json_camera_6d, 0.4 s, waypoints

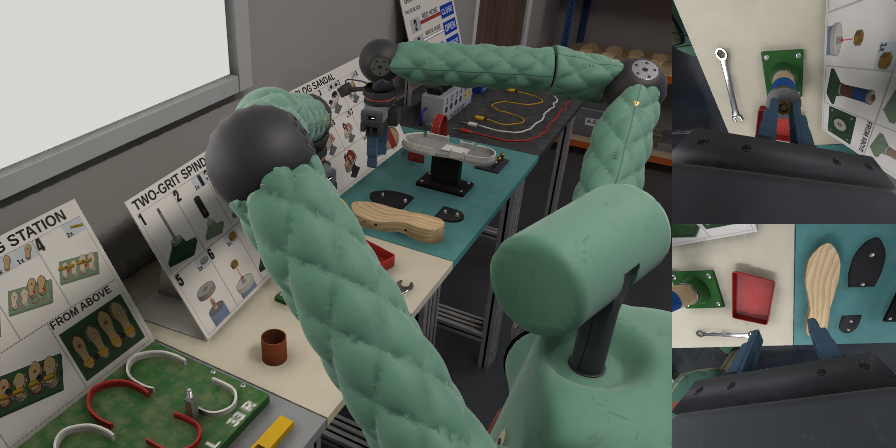R 90 -150 1458, 0 87 50, 33 -47 82, 64. L -54 -11 1308, -1 86 50, -68 -37 63, 16. Camera 1681, 1 -86 -50
{"right": {"position": [0.090, -0.150, 1.458], "rotation": [-0.944, -0.169, 0.284, 0.331, -0.472, 0.817], "gripper": 0.064}, "left": {"position": [-0.054, -0.011, 1.308], "rotation": [-0.731, 0.335, -0.595, -0.682, -0.374, 0.628], "gripper": 0.016}}

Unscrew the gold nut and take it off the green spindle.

{"right": {"position": [0.090, -0.150, 1.458], "rotation": [-0.944, -0.169, 0.284, 0.331, -0.472, 0.817], "gripper": 0.064}, "left": {"position": [-0.052, -0.011, 1.308], "rotation": [-0.733, 0.337, -0.591, -0.680, -0.371, 0.632], "gripper": 0.027}}
